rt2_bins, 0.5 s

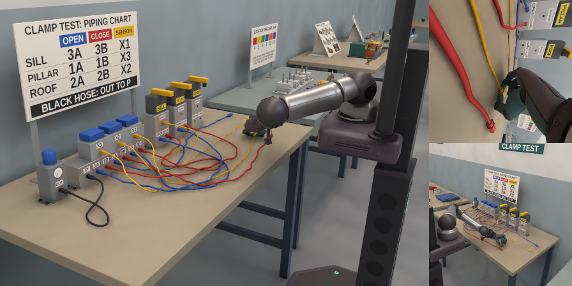R 499 -147 2, 17 -72 -68, 97 22 0, 2, tips 17 35 106, 18 60 107, 6 43 66, -10 40 59, -21 40 53. Base. Camera -214 1517 671, 45 -82 -37, -87 -49 2

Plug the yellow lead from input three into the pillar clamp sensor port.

0 136 130 161 123 123 137 255 128 123 131 127 132 131 128 130 125 128 129 127 128 129 126 128 128 128
